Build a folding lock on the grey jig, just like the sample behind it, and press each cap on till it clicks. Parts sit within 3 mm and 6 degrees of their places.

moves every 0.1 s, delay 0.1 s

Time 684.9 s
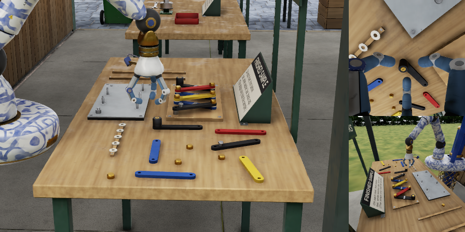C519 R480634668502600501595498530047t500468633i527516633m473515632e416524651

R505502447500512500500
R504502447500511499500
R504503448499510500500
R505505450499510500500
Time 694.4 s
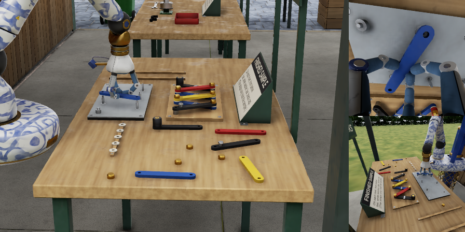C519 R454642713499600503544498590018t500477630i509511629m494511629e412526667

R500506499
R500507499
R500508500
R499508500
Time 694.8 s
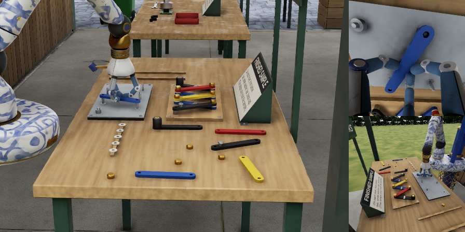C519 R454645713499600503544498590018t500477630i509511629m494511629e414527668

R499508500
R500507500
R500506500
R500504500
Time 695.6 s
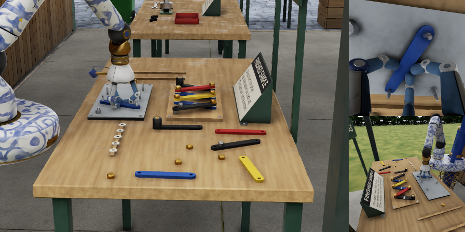C519 R454649713499600503544498590018t500477630i509511629m494511629e415529669

Rt500503499i499498499m501497499
Rt500499500i501500500m499500500
Rt500498500m499500500
Rt500498500i502501500m498501500
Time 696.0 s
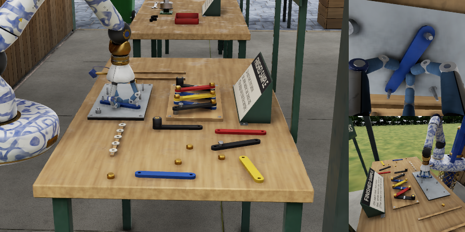C519 R454649713499600503544498590019t500476630i509512629m493512629e415529669

Rt500498500i503501500m497501500
Rt500495500i509503501m492503501
Rt500489504i514504502m483505502
Rt500491505i513503503m484504503
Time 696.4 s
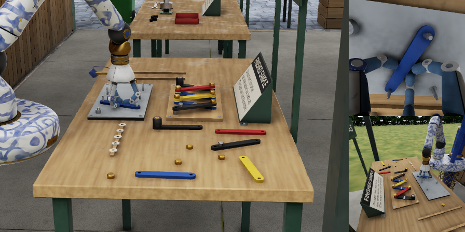C519 R454649713499600503544498590028t500472630i514513629m488514630e415529669

Rt500494504i510502502m488502502
Rt500495504i505501502m494500501
Rt500495504i503500501
Rt500495504m498499501
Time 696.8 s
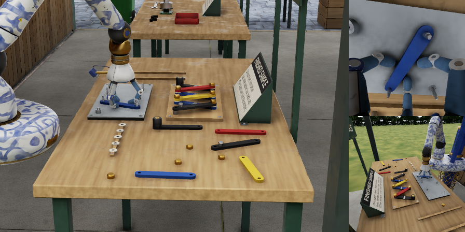C519 R454649713499600503544498590046t500468633i526516632m474516632e415529669

hold
Rt500494504m499500500
R500501499
R500494499t500494503
R500485497t500495502
R502479489t500500499
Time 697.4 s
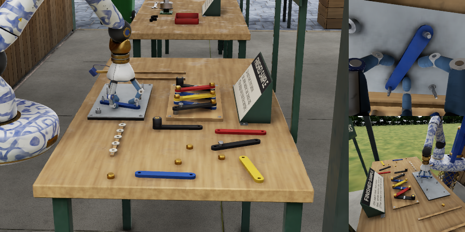C519 R454647713499600503544498590050t500463636i527515632m473516632e414527668

R505478478501499500500t500505497
R509482465500497500500t500506497
R512488455500497500500
R513491450500497500500
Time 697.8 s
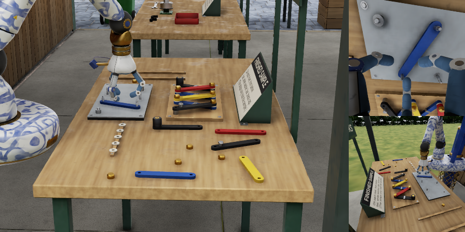C519 R457639701500600503541497591047t500467633i527515632m473516632e410522658

R513493449499496500500
R513495449499496500500
R513496449499496500500
R514496448499496500500
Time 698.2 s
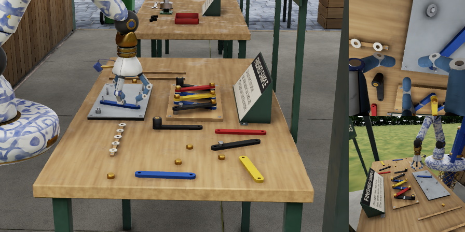C519 R464636679500600503536497593047t500468633i527515632m473516632e409520648

R514497449499495500500
R513498449499495500500
R513498448499495500500
R513499448500496500500
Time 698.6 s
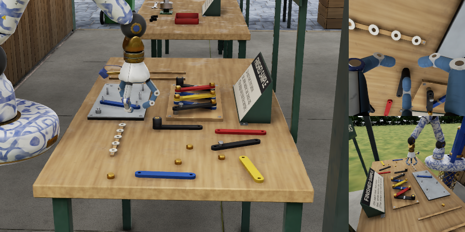C519 R470635660500600502530498595047t500468633i527515632m473516632e410520642

R513500449500496499500
R513500449499495499500
R514500449499495500500
R514501448499496500500
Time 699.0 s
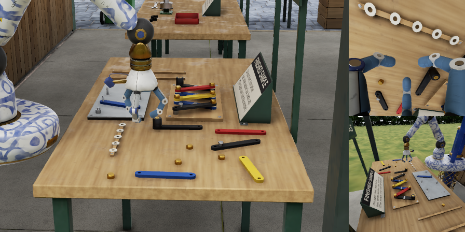C519 R477635635500600502522498597047t500468633i527515632m473516632e414523630

R513502448499496499500
R513502449499496499500
R513502449499496500500
R514504449499496499500
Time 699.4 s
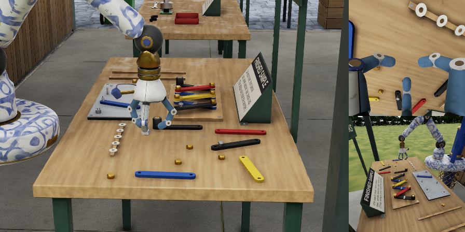C519 R483635615500600501517499599047t500468633i527515632m473516632e417527623

R513505451499496499500
R511505456499497499500
R510506462499498499500
R508507468499498500500
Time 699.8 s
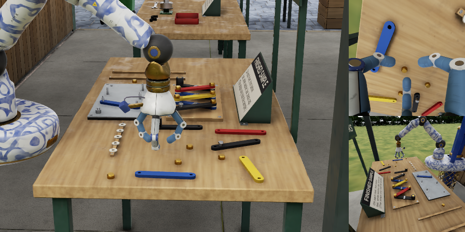C519 R490637592501600501511499599047t500468633i527515632m473516632e422536611

R507507474499498500500
R504508483
R502508491
R501505496500500499500
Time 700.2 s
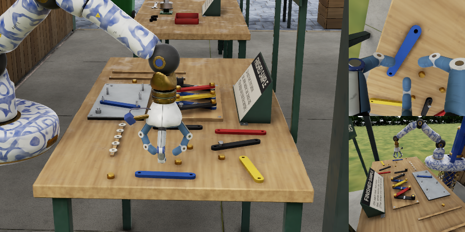C519 R493640583500600500509500600047t500468633i527515632m473516632e424541607

hold
hold
hold
hold
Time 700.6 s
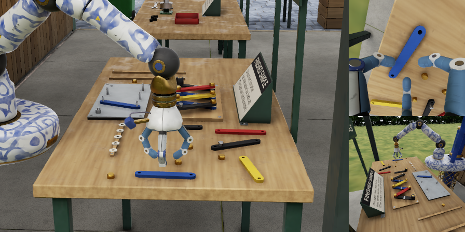C519 R493642582501600500509500600047t500468633i527515632m473516632e425542606

R501508499
R501516499e508507501
R501520499e508508501
R501520500499500500500e507509499
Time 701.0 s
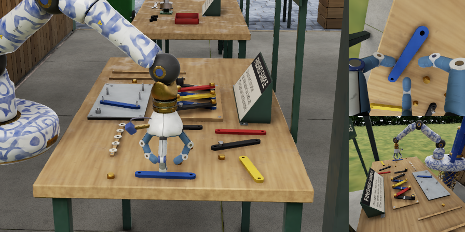C519 R494647582501600500508500600047t500468633i527515632m473516632e427544606

R500516500
R500512500
R499506500
hold
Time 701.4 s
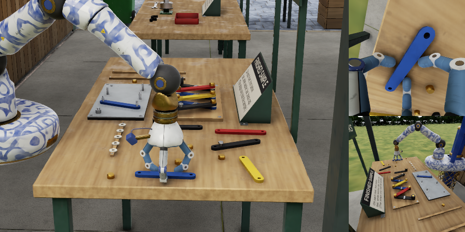C519 R494652582501600499509500600046t500469632i527515632m473516632e429546606

Rt500501501i498499500m503499500
Rt500503500i494496498m506496498
Rt500506499i491495496m509495496
Rt500505498
Rt500506498i493496498m507496498
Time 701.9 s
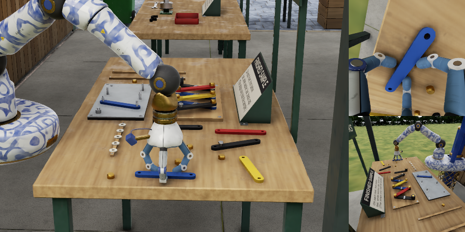C519 R494652582501600499509501600035t500472631i521512630m479512630e429547606

Rt500505499
Rt500504500m503498501
Rt500504500i497498500m502498500
Rt500505499i497497499m503497499
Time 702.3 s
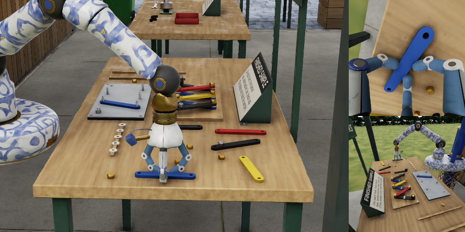C519 R494652582501600499509501600027t500475631i516511629m483511630e429547606

Rt500506499
Ri497496499m504496499
Rm503496499
hold
R500502501t500507497i496495497m504495497
R500504501t500511495i492492494m508492494
R500507501t500512495i491491493m509491493
R500508501
R500509501i494490494
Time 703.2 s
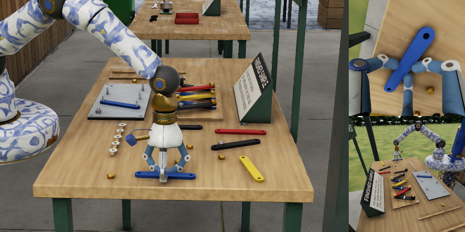C519 R494652581501600499509501600022t500476630i512511629m487511629e429547606

Rm504490495
Ri494492495m505492495
R500504502
R500500502
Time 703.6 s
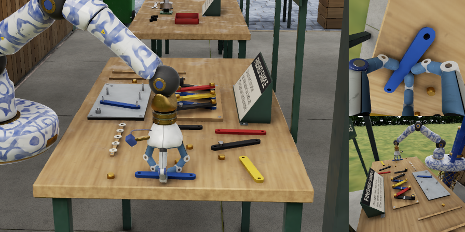C519 R494653581501600498509502600020t500476630i510511628m490511628e429547606

R500496502
R500492501
R501486500
R500483501
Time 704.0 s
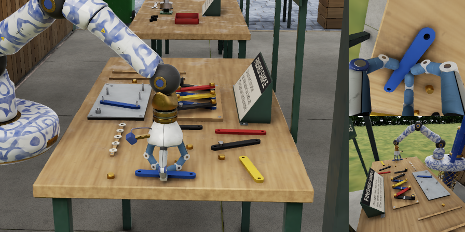C519 R494650582501600499509501600019t500477631i509511628m490511628e428545606

R497481510
R495480521500501500500
R493482534500502500500t500511494i497491496
R491485543500502500500
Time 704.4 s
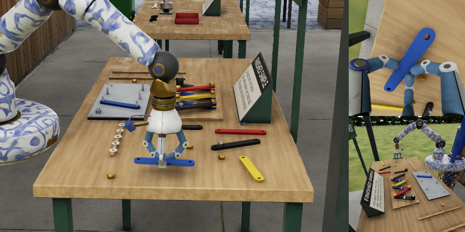C519 R493643586501600499509501600019t500477631i509511628m490511628e425540609

R490487549501503501500
R489489552501503501500
R489491553500503500500
R489492553500503500500
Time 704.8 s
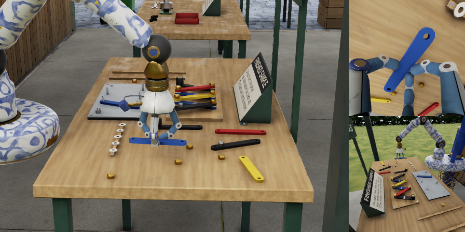C519 R487638609501600499514500599019t500477631i508511629m490511628e419529622

R489493553501503501500
R489494553501504501500
R489495552501504500500
R488495552500503500500
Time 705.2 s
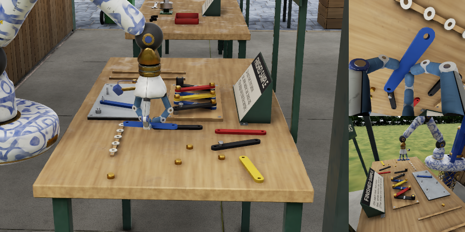C519 R481635632501600500519500598019t500477631i508511629m490511628e415523632

R488496552500503501500t500512493i498491495m503492496
R489496553501504501500
R489497553501504500500
R489497553500504500500
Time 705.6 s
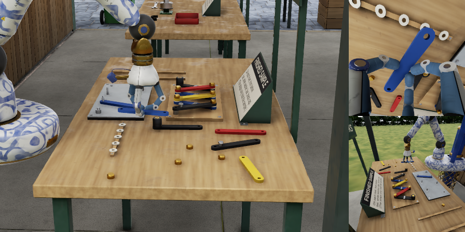C519 R475633655501600500525500597019t500477631i509511629m490511628e412521642

R489497553500504500500
R489498553501503500500
R489499552501503500500
R489499552501504501500
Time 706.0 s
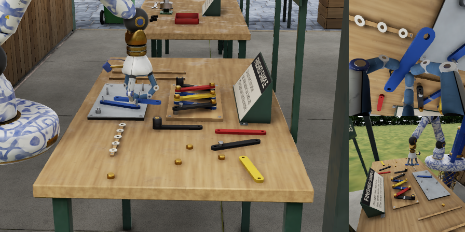C519 R469633678501600500530500595019t500477631i509511629m490511628e411521651

R489499553501504501500
R489499553500503500500
R489500553500503500500
R488501552501503500500
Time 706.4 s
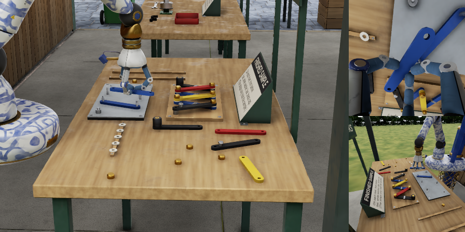C519 R464632701500600500535500594019t500477631i509511629m490511628e412524661

R489503551501503500500
R489503550501503499500i498490496m502491497
R490504546
R491504540500502500500
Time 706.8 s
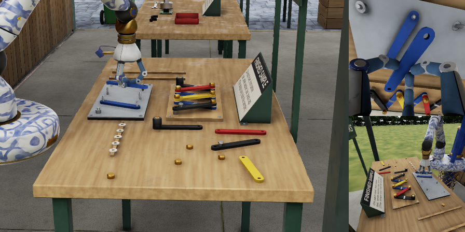C519 R458634723501600501539499592019t500477631i509511629m491511629e413528672

R493505532
R495506525501501500500t500510495i496492494m504492494
R497506517
R498506510
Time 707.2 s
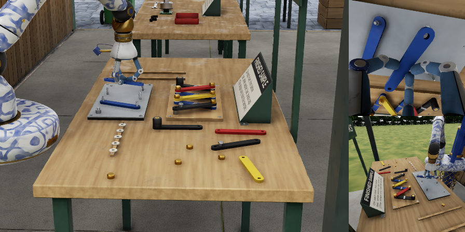C519 R454636736500600501541499591018t500477631i508511629m491511629e414533679

R499504504
hold
hold
R499499500500501500500
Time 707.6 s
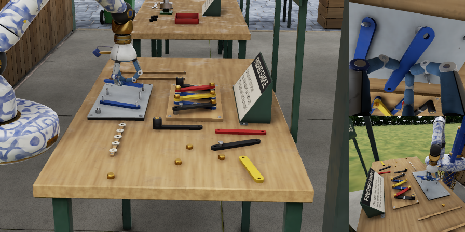C519 R454638738500600501541499591018t500477631i508511629m491511629e414534680

hold
hold
R501503499503499498500
R501507499505499497500
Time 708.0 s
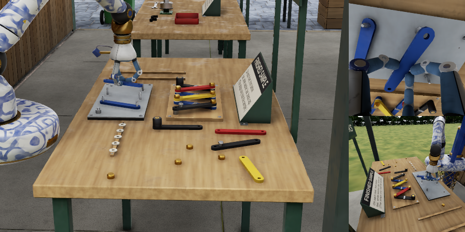C519 R454638738501600502542498591018t500477631i508511629m491511629e414533679

R501508500504500498500
R500507500
R500505500
R500503500
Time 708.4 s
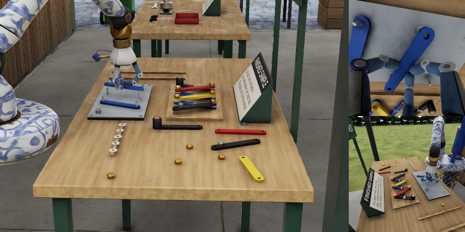C519 R454641738503600506541493591018t500477631i508511629m491511629e415533679

R500504500
R499506500
R499508499
R500508499
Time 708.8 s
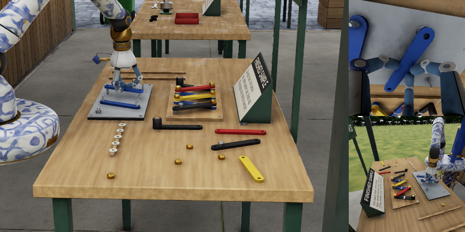C519 R454644738503600506541493591018t500477631i508511629m491511629e415534680

R500508500
R500508500
R500507500
R500506500
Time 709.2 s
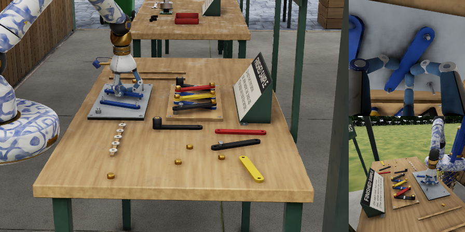C519 R454648738503600506541493591018t500477631i508511629m491511629e417536681

R500504500
hold
hold
Rt500509496i497495496m503495496
Rt500502499i505500500m495500500
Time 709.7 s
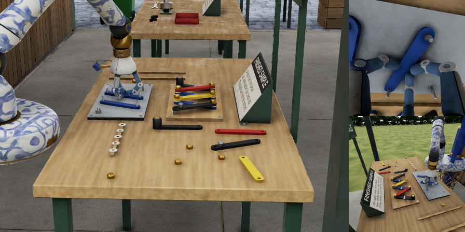C519 R454649738503600506541493591018t500477631i508511629m491511629e417537681

Rt500494502i514505503m487505503
Rt500491503i517506504m483506504
Rt500490504i517506504m483506504
Rt500491504i510502502m490502502
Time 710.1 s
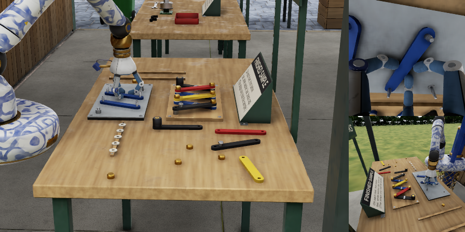C519 R454649738503600506541493591037t500473631i521516631m479516631e417537681

Rt500492503i505499501m496499501
Rt500492502
Ri500499500
hold
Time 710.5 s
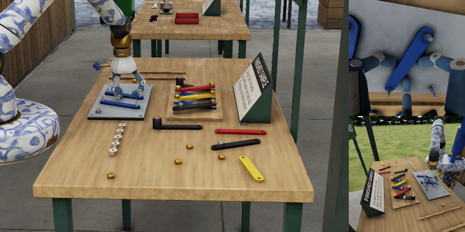C519 R455649738503600506541493591048t500468632i528516633m472516633e417537681

hold
R499493499t500497502
R500483497
R504475490500498500500t500502500
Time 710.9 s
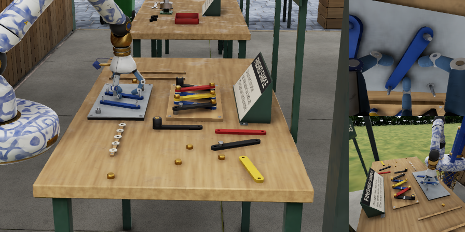C519 R454645737503600506541493591050t500464634i528516633m473516633e416535680

R508474480500496500500t500504499
R513478467499495500500
R516483457499494500500e496486476
R518488452499493500500
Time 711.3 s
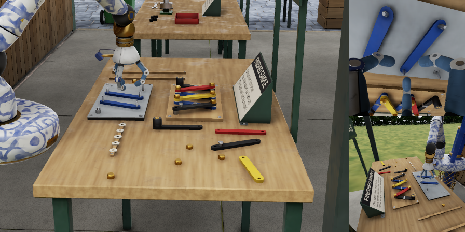C519 R459637727503600506536494593048t500468633i528516633m473516633e415530673

R519491450498492500500
R520494449498491501500
R520495449498491501500
R519497449498492500500
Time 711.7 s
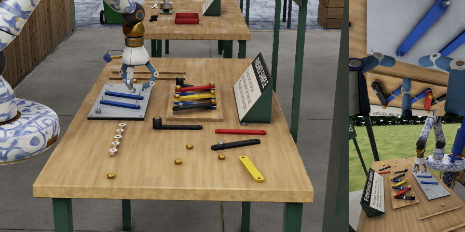C519 R469633703502600504522496597048t500468633i528516633m473516633e415525659

R519499450498492500500
R519501450498492501500
R519502451499492501500
R517504456499493500500
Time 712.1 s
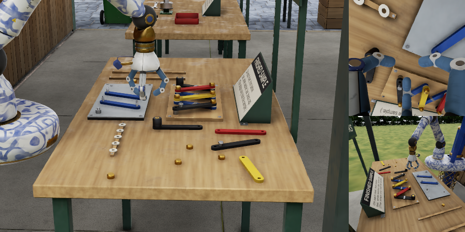C519 R477633684501600502512498599048t500468633i528516633m473516633e417525651

R515506461499495500500
R512508469499496500500
R510508475499497500500
R506509484499498500500
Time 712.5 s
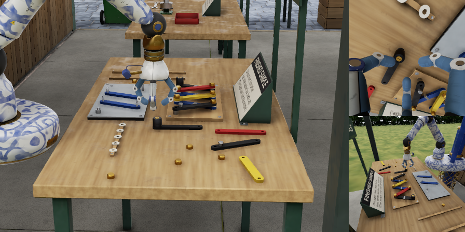C519 R485636667501600501503499600048t500468633i528516633m473516633e422528643

R503509491499499500500
R501506497
R500502499
hold
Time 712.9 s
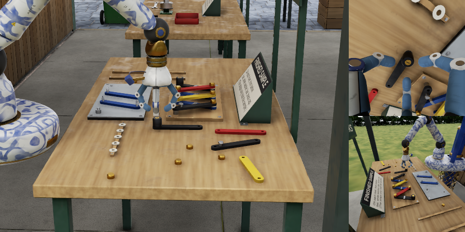C519 R486639665501600500502500600048t500468633i527516633m473516633e423529642

hold
R500506502500499499500t500501500
R500513503t500502500i497498499m504498499
R500517502t500501500i499500500m501500500
R500516501t500502500i496498499m504498499
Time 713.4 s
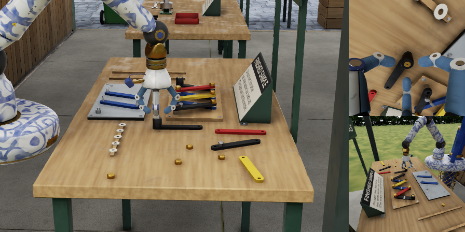C519 R486642666501600500502500600046t500469633i527515632m473515633e424530643

R500513500t500499500i501501500m499501500
R500509500
R500505500t500499500
hold
